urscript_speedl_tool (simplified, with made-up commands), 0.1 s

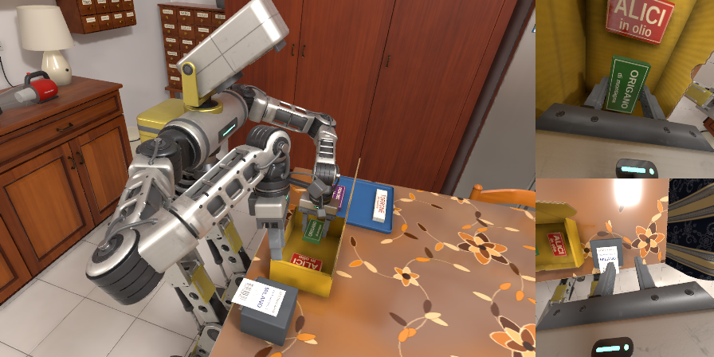R 40 455 461, 13 97 -20, -17 -17 -97, 34. L 178 683 772, 0 100 0, -94 0 34, 54. Base. Camera 751, 2 54 84, 100 -4 0

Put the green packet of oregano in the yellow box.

right: speedl(in_tool([0.000, 0.000, 0.000, 0.00, 0.00, 0.00]), a=5)
right: rq_move(176)
left: speedl(in_tool([0.002, -0.003, 0.121, 0.00, 0.00, 0.00]), a=5)
left: rq_move(142)
set_base([0.000, 0.000, 0.00])
